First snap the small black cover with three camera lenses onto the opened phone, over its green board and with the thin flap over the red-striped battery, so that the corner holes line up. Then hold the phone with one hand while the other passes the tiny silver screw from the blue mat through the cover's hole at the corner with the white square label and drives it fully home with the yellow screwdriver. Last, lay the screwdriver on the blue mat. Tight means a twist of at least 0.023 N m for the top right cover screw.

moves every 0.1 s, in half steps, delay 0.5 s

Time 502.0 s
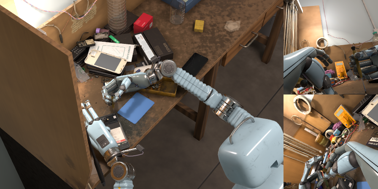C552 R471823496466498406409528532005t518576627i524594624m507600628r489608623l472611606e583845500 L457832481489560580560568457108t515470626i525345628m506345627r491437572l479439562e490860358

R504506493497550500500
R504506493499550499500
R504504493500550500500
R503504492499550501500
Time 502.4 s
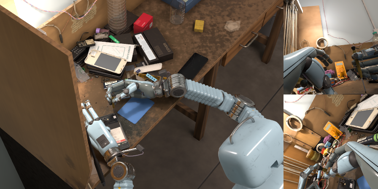C552 R472823495434498425427527563005t518576627i524594624m507600628r489608623l472611606e596850504 L457831481489560580560568457108t515470626i525345628m506345627r491437572l479439562e490860358

R502506490499550501500e434514450
R502504490499550499500e433502451
R502504490499550499500e431494449
R499504490499540501500e444494454
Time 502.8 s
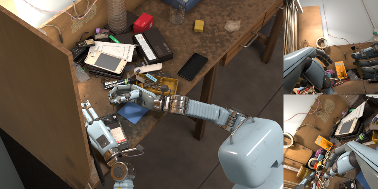C552 R472823495411497454455527585005t518576627i524594624m507600628r489608623l472611606e589859497 L457832481489560580560568458108t515470626i525345628m506345627r491437572l479439562e490860358

R499504493499530501500e458500457
R500502497e475506466
R499498499499506499500e488506479
R501496501e493502490
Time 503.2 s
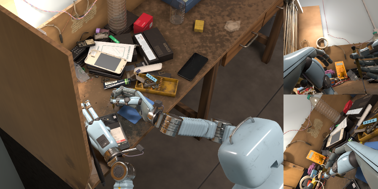C552 R473822495401497489489527596005t518576627i524594624m507600628r489608623l472611606e576863486 L457832481489560580560568458108t515470626i525345628m506345627r491437572l479439562e490860359

R500494500500498500500
R500494503501486501500
R500496506500472500500
R501498510500460500500
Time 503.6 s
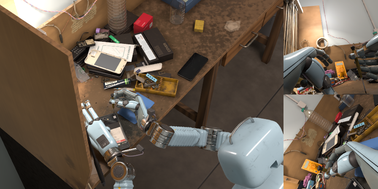C552 R472822494400496507506528596005t518576627i524594624m507600628r489608623l472611606e566862477 L457832481489560580560568458108t515470626i525345628m506345627r491437572l479439562e490860359

R500500511500450500500e567506555
R500500511500444500500e574496562
R498500510500442500500e573488560
R497500508500444500500e567476558
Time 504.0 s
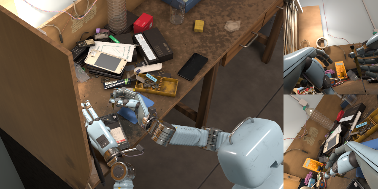C552 R472821494400496500499527596004t517576627i524594624m507600628r489608623l472611606e567863477 L457831481489560580560568457108t515470626i525345628m506345627r491437572l479439562e489860359

R497500511500444500500
R496498510500444500500
R496498510500444500500
R494498511500446500500e507450530
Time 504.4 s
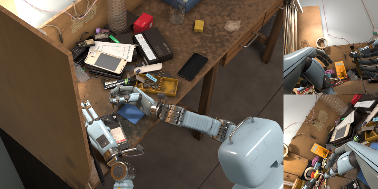C552 R472821495407497463464528589004t517576627i524594624m507600628r489608623l472611606e580864488 L457831481489560580560568457108t515470626i525345628m506345627r491437572l479439562e490860358

R494498514500446500500e474464508
R491496511500446500500e444468491
R490494504501446501500
R492498500501454501500
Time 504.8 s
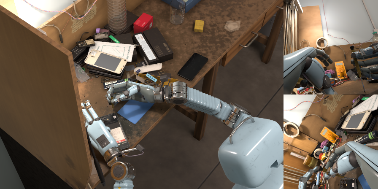C552 R471822494431497428430528566004t517576627i524594624m507600628r489608623l472611606e592857499 L457831481489560579560568457108t515470626i525345628m506345627r491437572l479439562e490860358

R496498499501466501500
R499502499500482500500
hold
R499504501501502499500
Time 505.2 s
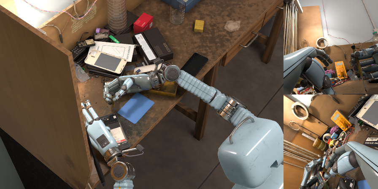C552 R471821496466496406410529531004t517576627i524594624m507600628r489608623l472611606e587848502 L457831481489560579560568457108t515470626i525345628m506345627r491437572l479439562e489860358

hold
hold
hold
hold
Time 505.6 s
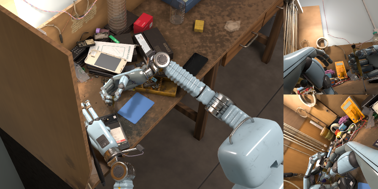C552 R472821495488496401405528511004t517576627i524594624m507600628r489608623l472611606e574838498 L457832481489560580560568458108t515470626i525345628m506345627r491437572l479439562e490860359

R500500500497500500500
hold
hold
hold
hold
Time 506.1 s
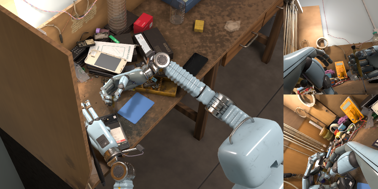C552 R471822495487496401405528512004t517576627i524594624m507600628r489608623l472611606e574838498 L457832481489560579560568457108t515470626i525345628m506345627r491437572l479439562e490860358

R500500497
hold
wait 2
R500500500
hold
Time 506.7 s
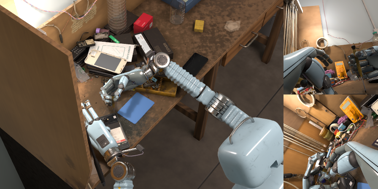C552 R471822495487495401405528511004t517576627i524594624m507600628r489608623l472611606e574838498 L457831481489560579560568457108t515470626i525345628m506345627r491437572l479439562e490860358

R500502500
R501504501
R501504501
R500504500500502500500
R501504501500510500500
R504504501501522499500
R507504502501536499500
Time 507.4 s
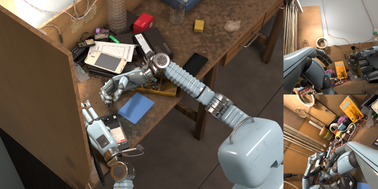C552 R471822495487495401405528511004t517576627i524594624m507600628r489608623l472611606e574839498 L457831481489560579560568457108t515470626i525345628m506345627r491437572l479439562e490860358

R510504499499546499500
R510506496499548499500
R510506493500548500500
R510506490500548500500
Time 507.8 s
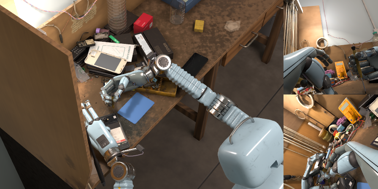C552 R471823495481495402406528517005t518576627i524594624m507600628r489608623l472611606e576841498 L457831481489560580560568458108t515470626i525345628m506345627r491437572l479439562e490860359

R509506489500548500500
R507506490500548500500
R506506492499550501500
R504506493499550501500
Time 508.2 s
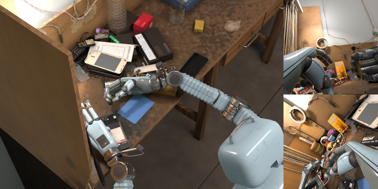C552 R471823496449496414417529548005t518576627i524594624m507600628r489608623l472611606e591849503 L457831481489560580560568457108t515470626i525345628m506345627r491437572l479439562e490860358

R504504493499550501500
R503504492500550500500
R502504490499552499500e433514448
R500504489497552500500e431502449
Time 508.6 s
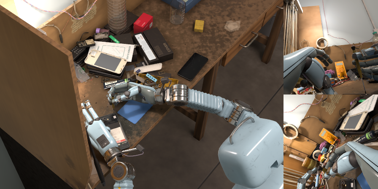C552 R472823495422496438439528575005t518576627i524594624m507600628r489608623l472611606e595854502 L457831481489560580560568458108t515470626i525345628m506345627r491437572l479439562e490860359

R500504489499548501500
R500504492500540500500
R499504493500530500500e458498457
R499502496500516500500e475506466
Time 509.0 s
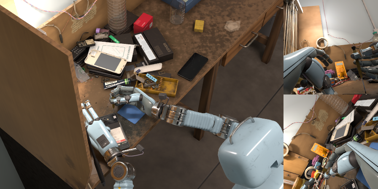C552 R472822495404496471471527592005t518576627i524594624m507600628r489608623l472611606e583863491 L457832481489560580560568458108t515470626i525345628m506345627r491437572l479439562e490860359

R499498499
R501496501
R500494500499498499500
R500494503499486501500
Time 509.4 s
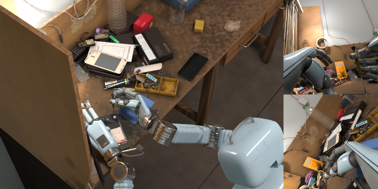C552 R473822495400495503502527596005t518576627i524594624m507600628r489608623l472611606e569862480 L457831481489560580560568458108t515470626i525345628m506345627r491437572l479439562e490860359

R500496506500474500500
R500500508500460500500
R500500511500448500500
R500500511500444500500
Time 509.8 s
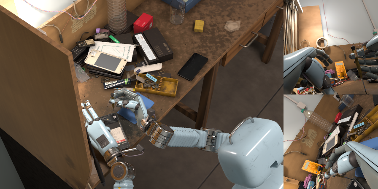C552 R472822494400495508506528596004t517576627i524594624m507600628r489608623l472611606e566863476 L457832481489560579560568457108t515470626i525345628m506345627r491437572l479439562e489860359

R498498510500444500500e570486560
R497500511500444500500e568472562
R497500511500444500500e561460560
R497500508500444500500e550450554
